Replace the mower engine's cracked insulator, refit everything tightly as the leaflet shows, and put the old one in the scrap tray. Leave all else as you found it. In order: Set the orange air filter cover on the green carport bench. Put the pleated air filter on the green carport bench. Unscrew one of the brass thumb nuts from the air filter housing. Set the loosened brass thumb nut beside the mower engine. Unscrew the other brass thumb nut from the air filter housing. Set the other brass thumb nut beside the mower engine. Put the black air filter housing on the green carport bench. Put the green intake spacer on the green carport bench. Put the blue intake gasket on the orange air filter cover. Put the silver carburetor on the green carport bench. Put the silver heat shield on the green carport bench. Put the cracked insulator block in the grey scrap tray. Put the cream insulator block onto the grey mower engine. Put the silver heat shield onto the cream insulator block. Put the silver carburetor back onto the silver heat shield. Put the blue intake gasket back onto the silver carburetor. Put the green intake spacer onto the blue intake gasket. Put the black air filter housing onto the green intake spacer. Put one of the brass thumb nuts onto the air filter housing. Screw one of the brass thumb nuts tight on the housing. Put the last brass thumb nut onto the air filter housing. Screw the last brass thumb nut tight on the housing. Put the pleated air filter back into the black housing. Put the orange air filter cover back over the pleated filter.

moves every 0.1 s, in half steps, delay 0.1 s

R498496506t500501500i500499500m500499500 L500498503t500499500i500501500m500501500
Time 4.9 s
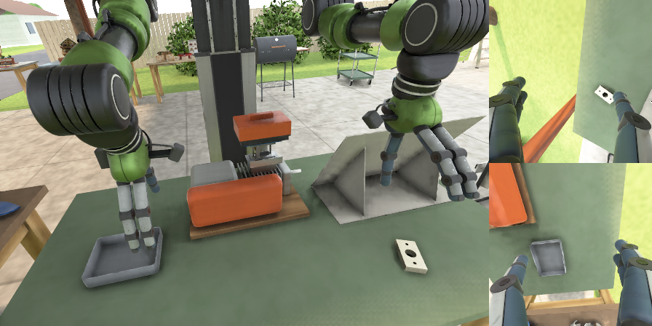C531 R454573337500600500517500401126t500425646i512574647m488574647e445487401 L570563335508588453485548587126t500575645i512426647m488426647e553501432

R501502506497496498500t500509500i500491500m500491500 L492492501497506500500t500491500i500509500m500509500
R504510505493490493500t500512500i500488500m500488500 L480484501496514499500t500488500i500512500m500512500
R511512498488480486500t500511500i500489500m500489500 L463476496493528500500t500489500i500511500m500511500
R518508485482470480500t500510499i500490499m500490499 L448470488488542499500t500489500i500511500m500511500
R525496478479458473500t500511500i500489500m500489500 L429462482486558500500t500489500i500511500m500511500
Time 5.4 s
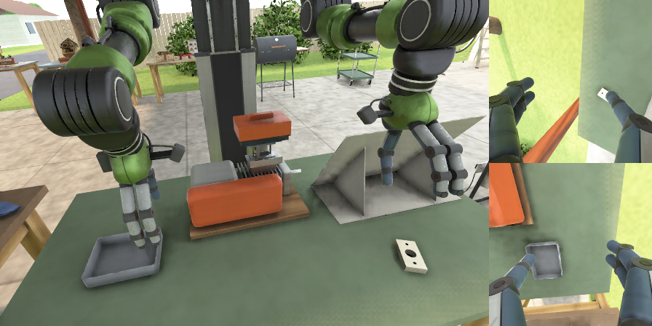C531 R455575337505600496523495403106t500438646i512561647m488561647e444490403 L566561334504587450493550586107t500563646i512439647m488439647e552502433

R530482477481448467500t500511500i500489500m500489500 L413454478483572500500t500489500i500511500m500511500
R531470483482440466500t500512500i500488500m500488500 L401448482482582497500t500489500i500511500m500511500
R532462488483434469500t500511500i500489500m500489500 L396444488481586496500t500489500i500511500m500511500
R529454496482432470500t500505500i500497500m500497500 L393444499480588493500t500489500i500511500m500511500
R526448501482430473500t500519498i500486499m500486499 L395444507481588492500t500489500i500511500m500511500
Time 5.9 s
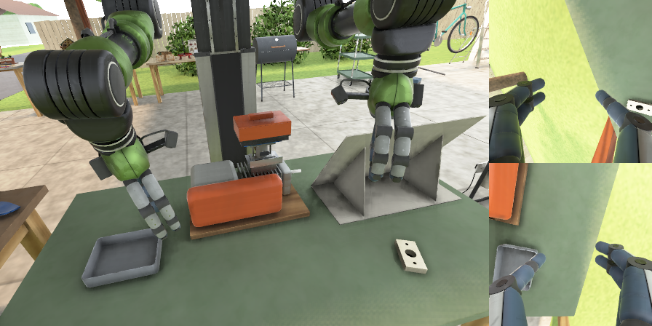C531 R462571332529595490554476419072t500455646i512544647m488544647e443495407 L548552330477581445535559572073t500546646i512455647m488455647e548503434

R521446505481428475500t500504500i500497500m500497500 L399446515484590489500t500489500i500512500m500512500
R517444507479428478500t500520496i500483498m500483498 L404448523485590487500t500488500i500512500m500512500
R513442506477426481500t500494500i500503500m500503500 L411452530486588485500t500488500i500512500m500512500
R508440510476426486500 L414454535485588482500t500494499i500505499m500505499
R501438513474426489500 L423456541487588481500t500481494i500515496m500515496
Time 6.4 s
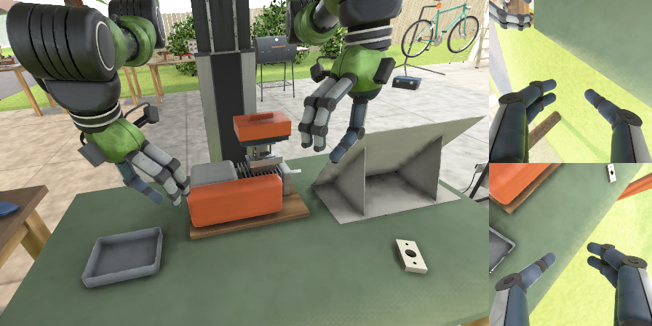C531 R466560332547588497580456458051t500466644i512535646m488535646e442501413 L528542334453578458573560531039t500529646i512472647m488472647e542505436

R496438517474424492500 L429456546485586480500t500493498i500505499m500505499
R490436522473424496500 L437458549486586478500t500483494i500514496m500514496
R484436526473424501500 L443460553486584475500t500507503i500496502m500496502
R478436528472426505500 L451462553488584472500
R471438531474426509500 L459464555487584469500
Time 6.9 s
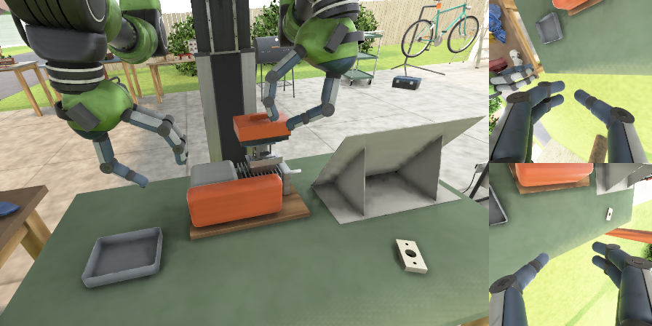C531 R465547336550587506586450511065t500459645i512540646m488540646e441505418 L514533343447583481585548477019t500517643i512481645m488481645e537507439

R465436532474426513500 L466464552488582468500
R459436535476428517500 L473464552487580466500
R454434534475428522500 L480464550488580465500
R448434537474430526500 L486462549487578462500
R443432536474432531500 L494462544487576459500
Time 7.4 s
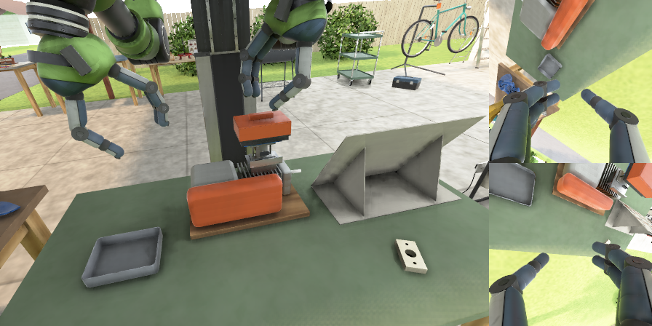C531 R457535342535593512572465560065t500459645i512540646m488540646e440510425 L508527353463593499567527430031t500525646i512476647m488476647e533509442

R439430538474434533500 L497460542485576458500
R440430536476440534500 L502460536487570459500
R444434534477448533500 L504462529489560463500
R453444528482458529500 L506468523490548469500
R464454524486468524500 L505474518493538475500
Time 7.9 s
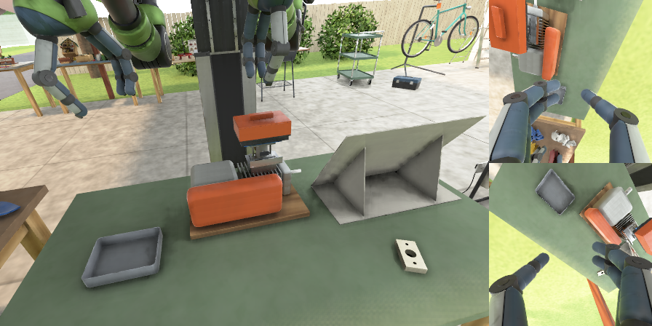C531 R444522348510599505545491589065t500459645i512540646m488540646e439514431 L508519360490599502530505405031t500525646i512476647m488476647e529510445

R477468516490480518500 L504482512495524482500
L503490507497514491500
hold
hold
R500496503
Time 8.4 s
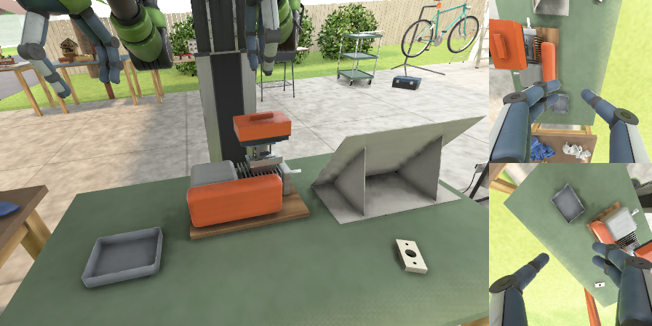C531 R440517350500600500535500594065t500459645i512540646m488540646e439515434 L509517362500600500517500401031t500525646i512476647m488476647e527511447

hold
hold
R500498503
L502498504
R502498504 L503496507
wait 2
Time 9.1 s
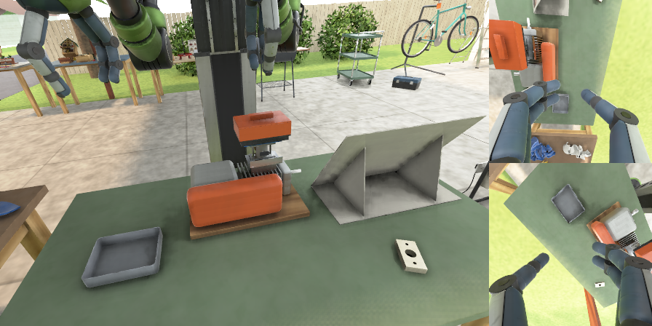C531 R440517350500600500535500594065t500459645i512540646m488540646e438515434 L509517362500600500517500401031t500525646i512476647m488476647e527511447

hold
hold
B496501500
B486502501
R500496507 B473504502
B460506503
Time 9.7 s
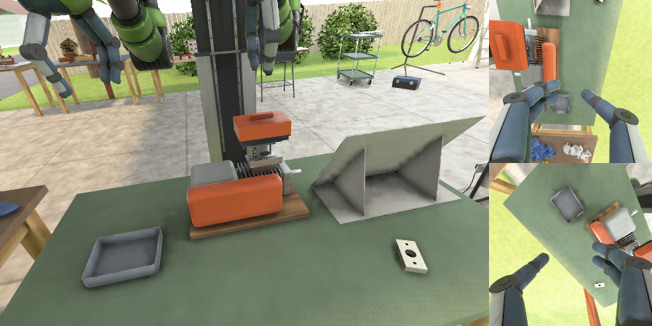C531 R440518352500600501535499594065t500459645i512540646m488540646e439515436 L509517363500600501517501401032t500525646i512476647m488476647e527511449

B450507504
B442508505
B439509505
B438509505
B442508504
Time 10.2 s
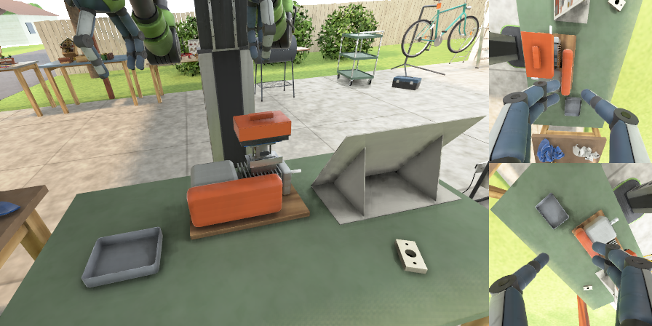C531 R441516381500600500533500594065t500459645i512540646m488540646e439516463 L510516393500600500518500402032t500525646i512476647m488476647e527511478

B448507504
L501502496 B457506503
B468505503
B481503501
R502502497
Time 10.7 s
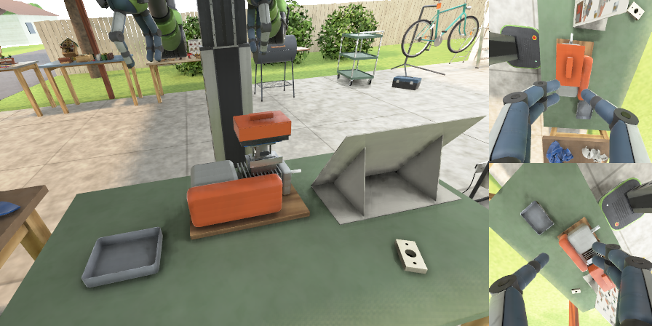C531 R442516406500600500532500595065t500459645i512540646m488540646e439515488 L511516419500600500520500402032t500525646i512476647m488476647e527511503

hold
hold
hold
hold
hold
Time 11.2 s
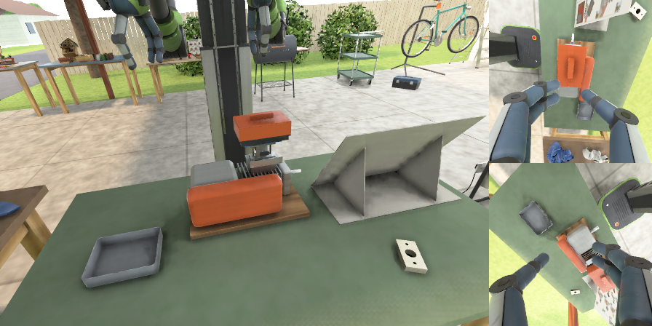C531 R442518405500600501532499595065t500459645i512540646m488540646e438515490 L511517419500600501520501402032t500525646i512476647m488476647e527511505

hold
hold
hold
hold
hold
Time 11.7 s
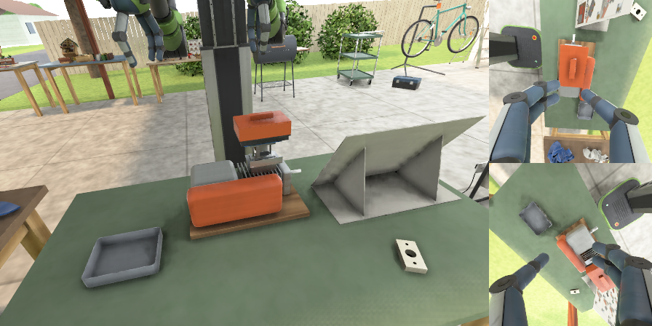C531 R442517407500600500532500595065t500459645i512540646m488540646e438515490 L511516421500600500520500402032t500525646i512476647m488476647e527511505

hold
hold
hold
R500504503 L500504503
R502516501e500516497 L502516501e500516497
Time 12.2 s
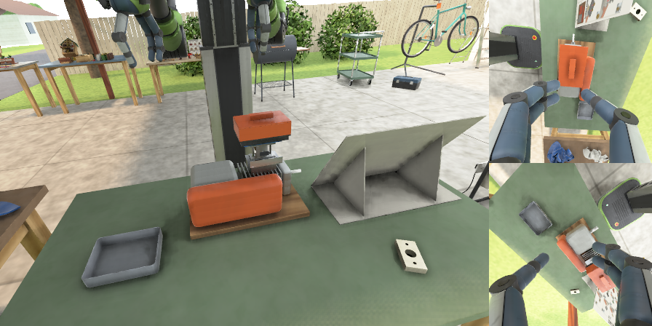C531 R442517407500600500532500595065t500459645i512540646m488540646e438515490 L511516420500600500520500402032t500525646i512476647m488476647e527511505

R502532501e501532496 L502532501e500532497
R502548501e501548498 L502550501e501548498
R500562503e500556503 L502562501e502556501
R500566503e499558504 L500566503e502558504
R502562504e500558503 L502562504e502558501
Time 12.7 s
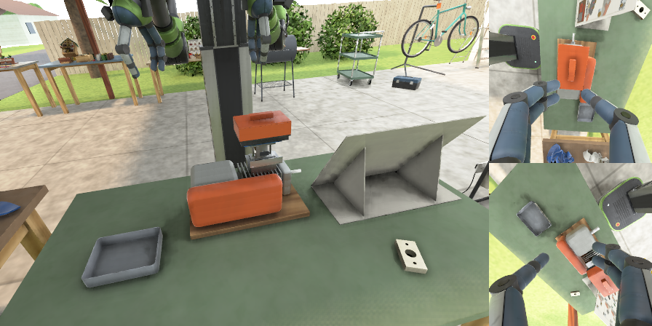C531 R442524407500600500532500595065t500459645i512540646m488540646e438522490 L511524420500600500520500402032t500525646i512476647m488476647e527517506

R500556503e501556498 L502556504e500556500
R500554503e501556498 L502554504e501556498
R500554503e500556497 L500554503e500556497
R500556503e500556497 L500556503e500556497
R500556503e501556498 L500556503e500556497
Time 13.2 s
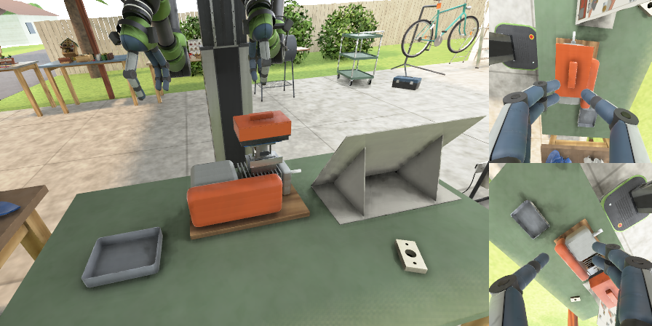C531 R442536407500600500532500595065t500459645i512540646m488540646e438533491 L511536420500600500520500402032t500525646i512476647m488476647e527529506

R500554503e501556498 L500556503e501556498
R500554503e500554497 L500554503e501556498
R502550504e501554496 L500550503e501554496
R503540502e502550490 L500540503e499550492
R502524501e502534490 L500524503e499534492
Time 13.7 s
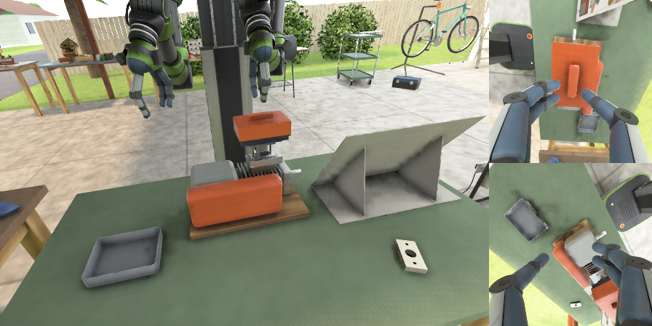C531 R442547407500600500532500595065t500459645i512540646m488540646e438545491 L511547420500600500520500402032t500525646i512476647m488476647e527540506

hold
hold
hold
hold
L500516497
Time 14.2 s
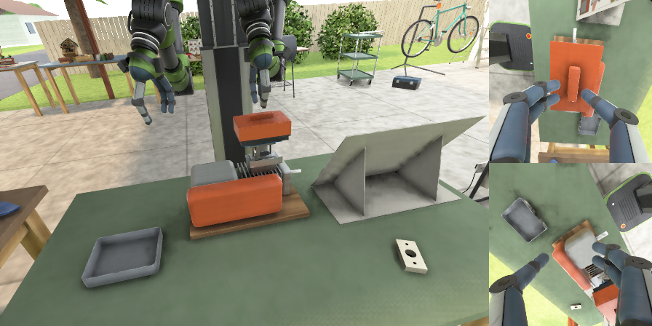C531 R442550407500600500532500595065t500459645i512540646m488540646e438549490 L511550420500600500520500402032t500525646i512476647m488476647e527544505

L499530492
L499538492
L501538496
L500534500
L500530503
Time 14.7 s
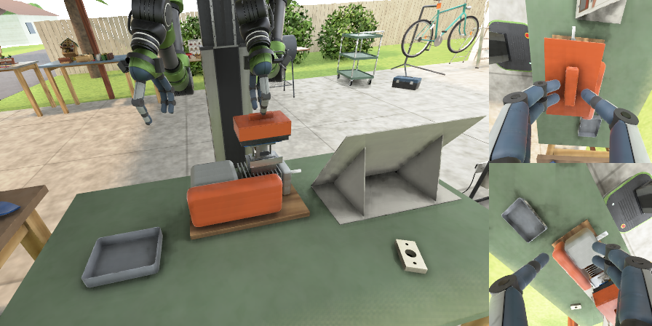C531 R442551407500600500532500595065t500459645i512540646m488540646e438549490 L511555419500600500520500402032t500525646i512476647m488476647e527545507

L500520503
hold
hold
hold
hold
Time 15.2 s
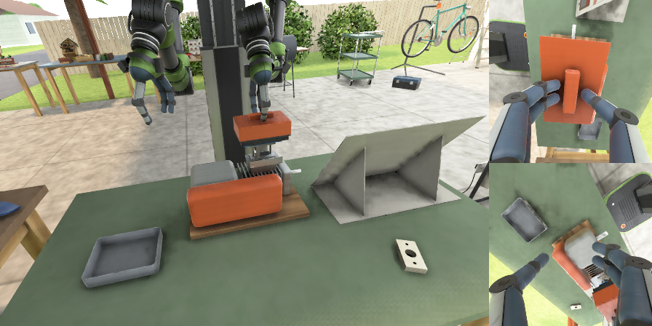C531 R442551407500600500532500595065t500459645i512540646m488540646e438549490 L511559419500600500520500402032t500525645i512476647m488476647e528546508

hold
hold
L502500501
Lt500501500
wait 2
Lt500495500i500505500m500505500
hold
Li500505500m500505500
Lt500495500i500505500m500505500
Lt500495500i500505500m500505500
Lt500495500i500505500m500505500
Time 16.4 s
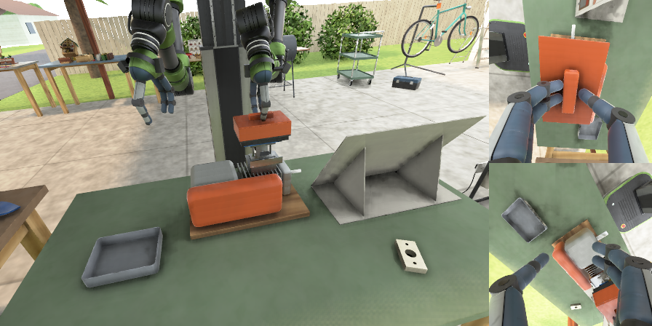C531 R442551407500600500532500595065t500459645i512540646m488540646e438549490 L511559419500600500520500402022t500520646i512481647m488481647e528546508

Lt500495500i500501500m500500499
Lt500494498i500504498m500505498
Lt500485493i500512495m500512495
Lt500477488i500520492m500520492
Lt500476487i500521491m500521491
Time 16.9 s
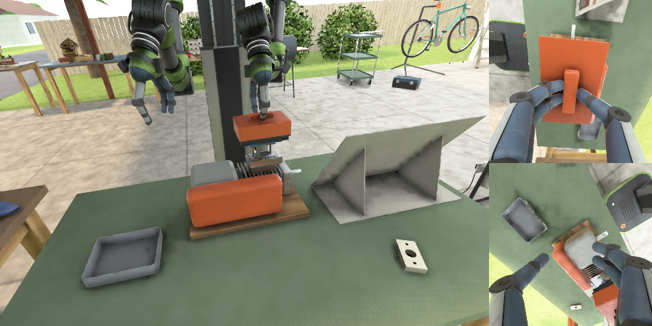C531 R442551407500600500532500595065t500459645i512540646m488540646e438549490 L511559419500600500520500402016t500516645i512483647m488483646e528546508

Li500521491m500521491
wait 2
L500492503
L500486503
L500474503
L500458503
L500444503
R504496505 L507434505500498500500
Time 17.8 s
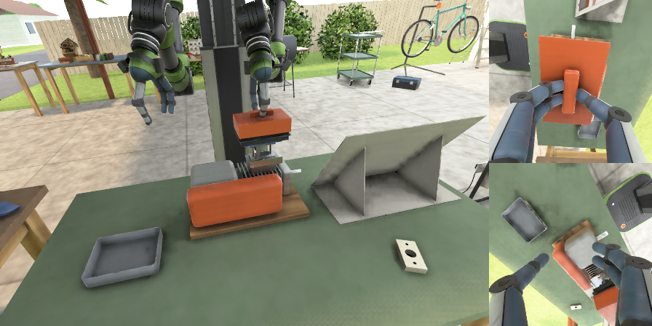C531 R442551407500600500532500595065t500459645i512540646m488540646e438549490 L511556419500600500520500402014t500515644i512484646m488484646e527546507

R521488508500496500500 L530436516500488500500
R545480509500490500500 L560446530500476500500
R577478515500484500500 L590466546500464500500
R604484522500478500500 L609482557500456500500
R623490527500474500500 L620494562500450500500
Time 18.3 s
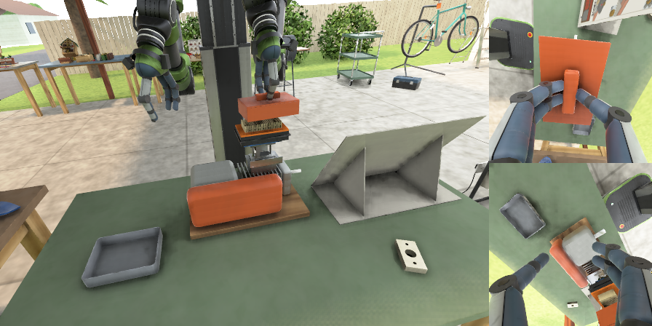C531 R448549407500600500528500596065t500459645i512540646m488540646e440548489 L518545422500600500530500404014t500515644i512484646m488484646e528544504

R631496528500470500500 L623502564500448500500
R633498527500470500500 L623508564502448501500
R633498527498470499500 L623514564503448500500
R633498527498470499500 L625518563503448500500
R634498528498470499500 L625524563501446498500
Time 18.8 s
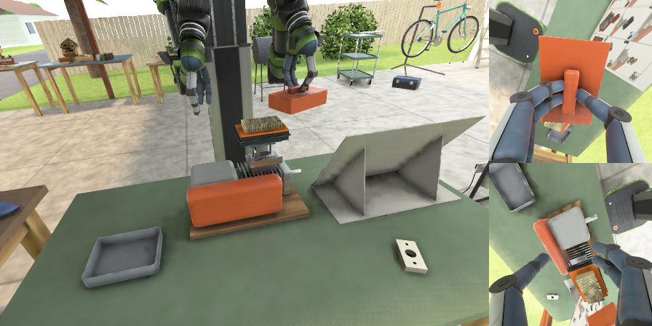C531 R473548412499600500509500600065t500459645i512540646m488540646e450548491 L542546434499600500560500420014t500515644i512484646m488484646e537549511

R634502528501470498500 L623532564501446498500
R633506527501472498500 L623540564501448498500
R627518525501472498500 L622552563501448498500
R613530523498474499500 L620562562500450500500
R583542517498480499500 L614574560500452500500
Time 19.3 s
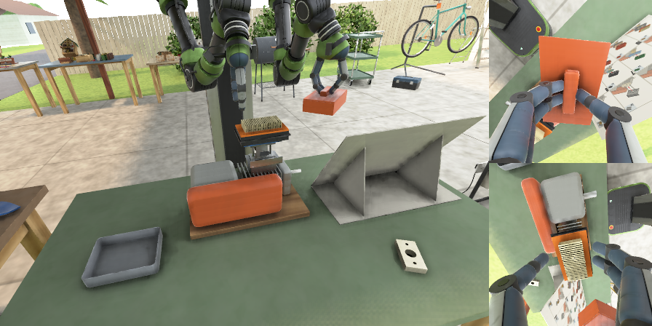C531 R499549417499600500489500599065t500459645i512540646m488540646e460545491 L567553446499600500585501447014t500515644i512484646m488484646e544553521

R552546512 L608584556500454500500
R524536507 L597598550501458498500
L587608546501462498500
R500508503 L575620540501466498500
L564628535500472500500
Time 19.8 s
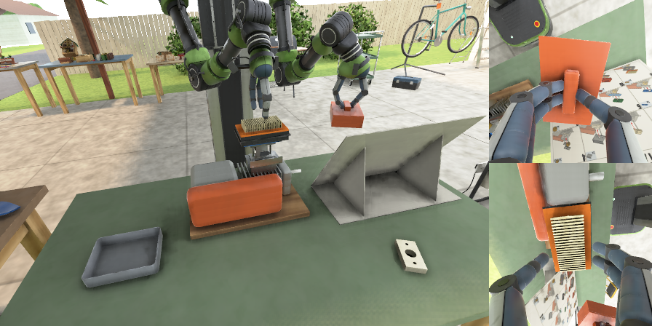C531 R511556419499600500481500598065t500459645i512540646m488540646e462546494 L588570456498600500597502476014t500515644i512484646m488484646e548556532

L551636528500478500500
L540640523498482499500
L527642517500488497500
L516638511500492497500
L507620507
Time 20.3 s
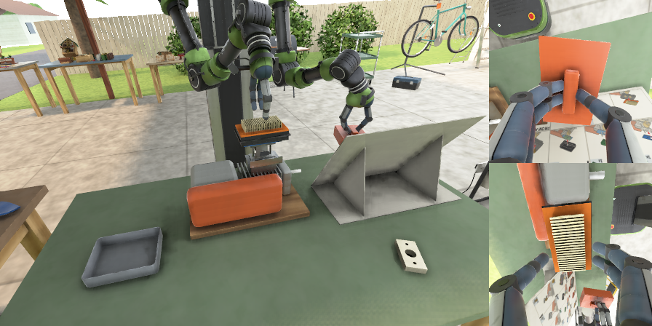C531 R511556419500600500481500598065t500459645i512540646m488540646e462546494 L599597462498600500600502491014t500515644i512484646m488484646e547558540

L502596504498498499500
L499560502
hold
hold
hold
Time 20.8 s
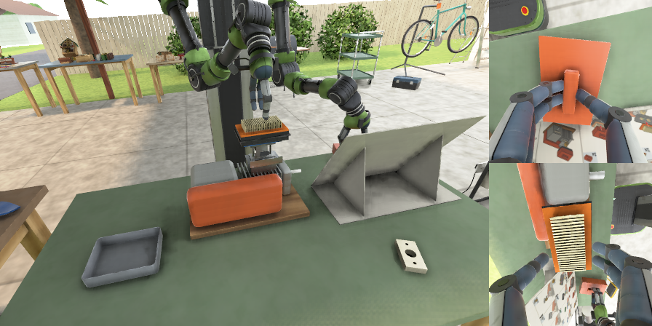C531 R511556419500600500481500598065t500459645i512540646m488540646e462546494 L600616462498600500600502493014t500515644i512484646m488484646e546558542

Lt500478489i500521491
hold
hold
hold
R496498502
R494498501 L496496502
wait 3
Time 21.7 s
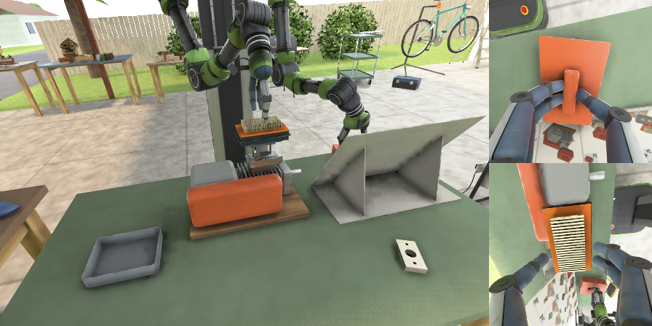C531 R511556419500600500481500598065t500459645i512540646m488540646e462546494 L600616462498600500600501493014t500515644i512484646m488484646e546558542

hold
R497516500 L499504502
R497530500 L500512503499500502500
R497540500 L500518503
R497538500500498500500 L500518503
R496536502 L499512502
